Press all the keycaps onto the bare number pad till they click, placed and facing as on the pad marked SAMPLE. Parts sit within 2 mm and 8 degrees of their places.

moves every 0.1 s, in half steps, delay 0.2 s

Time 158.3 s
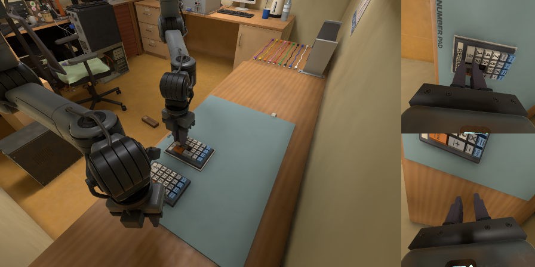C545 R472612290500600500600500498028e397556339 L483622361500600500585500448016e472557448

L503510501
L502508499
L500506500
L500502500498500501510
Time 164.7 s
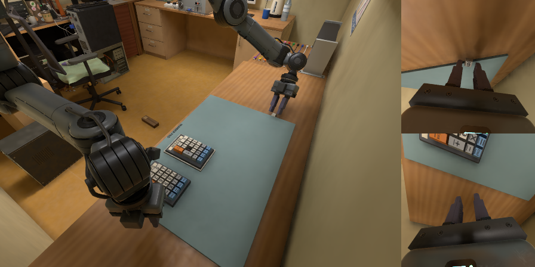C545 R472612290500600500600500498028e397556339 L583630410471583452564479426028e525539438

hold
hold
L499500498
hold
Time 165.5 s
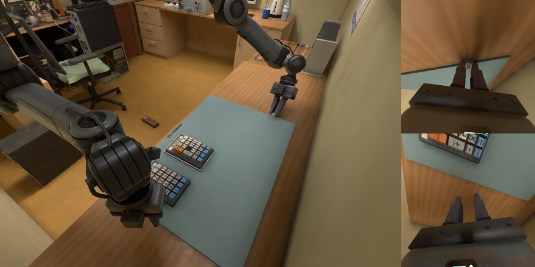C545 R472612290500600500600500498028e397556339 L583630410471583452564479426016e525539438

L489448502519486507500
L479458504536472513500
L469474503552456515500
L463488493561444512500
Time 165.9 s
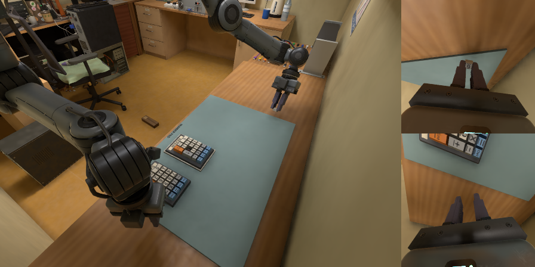C545 R472612290500600500600500498028e397556339 L581620411472588462573494432016e516544428

L460496480564438505500
L454500463558436495500
L446500451550436486500
L435500437542438481500
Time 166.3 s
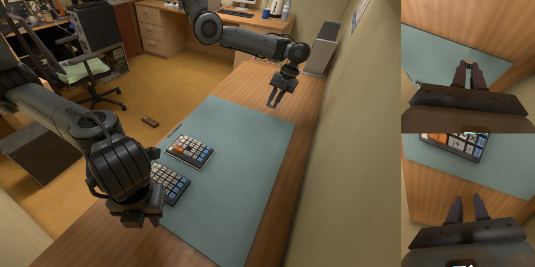C545 R472612290500600500600500498028e397556339 L574618408477597491593519469016e499552426

L427502423533440477500
L413504413521442473500
L398504408512446474500
L379504403504446476500
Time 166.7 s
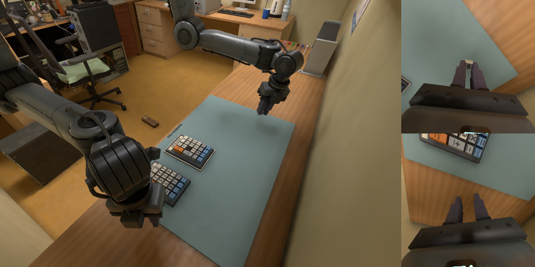C545 R472612290500600500600500498028e397556339 L559619393492599513598506520016e487556435

L365504400496446479500
L346502402489446486500
L335498407483448492500
L337498422482452497500
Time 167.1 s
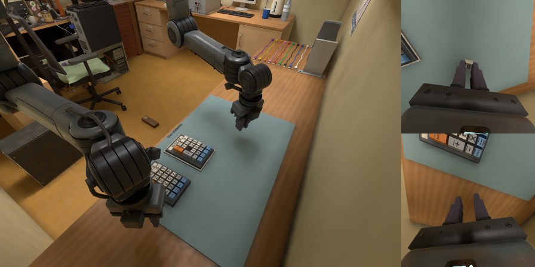C545 R472612289500600500600500498028e397556339 L531619372504599514581489557016e481557441

L355500439483458503500
L393508460487470506500
L434514477491482505500
L470514490
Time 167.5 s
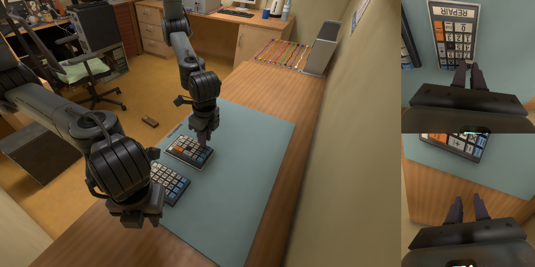C545 R471612290500600500600500498028e397556339 L496620355502600502555498584016e474557442

L492510495498498501500
L502506499
hold
hold
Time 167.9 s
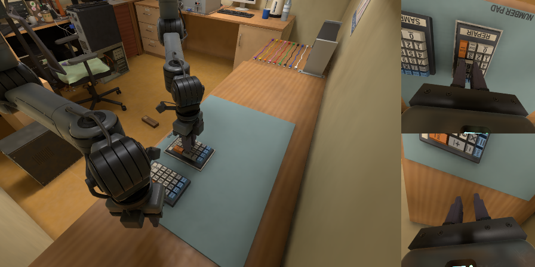C545 R472612290500600500600500498028e397556339 L492622354500600500551500586016e472557441

hold
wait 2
L502506499
L502510499
L500508500
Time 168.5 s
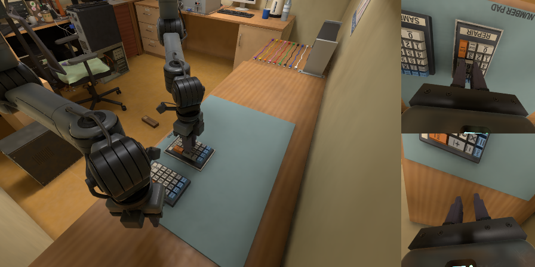C545 R472612290500600500600500498028e397556339 L492623354500600500552500586016e472557441

L500506500
hold
L500502500500500500510
L500502500500500500506
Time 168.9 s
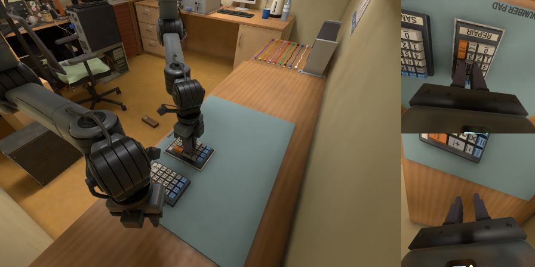C545 R472612290500600500600500498028e397556339 L492624354500600500552500586016e471557441

hold
hold
hold
hold
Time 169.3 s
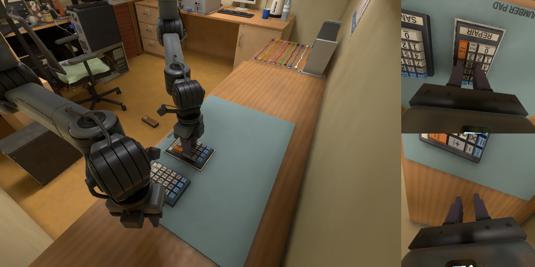C545 R472612290500600500600500498028e397556339 L492624354500600500552500586026e471557441

hold
hold
L500496500
L500492500500500500478
hold
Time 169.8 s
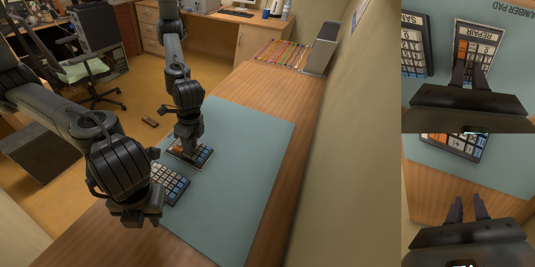C545 R472612290500600500600500498028e397556339 L492624354500600500552500586022e471557441

hold
hold
hold
L500504500
L500508500
